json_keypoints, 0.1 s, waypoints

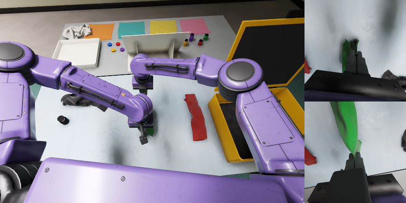R 499 88 172, 0 -1 -100, -10 99 -1, 6. L 313 71 173, 0 -1 -100, -10 100 -1, 6. Base. Head 6 60. Camera 116 7 771, 49 5 -87, 10 -100 0
{"right": {"points": [499.2, 88.7, 292.2, 500.2, 75.0, 172.2, 497.6, 101.0, 172.1]}, "left": {"points": [312.1, 71.4, 292.9, 311.3, 83.8, 172.8, 313.8, 57.7, 172.9]}, "base": [0.0, 0.0, 0.000], "head": [0.100, 1.051]}

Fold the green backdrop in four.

{"right": {"points": [494.8, 114.1, 305.8, 495.7, 101.2, 185.9, 493.3, 126.4, 185.8]}, "left": {"points": [306.4, 95.9, 306.6, 305.1, 106.0, 186.5, 307.2, 84.4, 186.6]}, "base": [0.3, 0.0, 0.000], "head": [0.100, 1.048]}
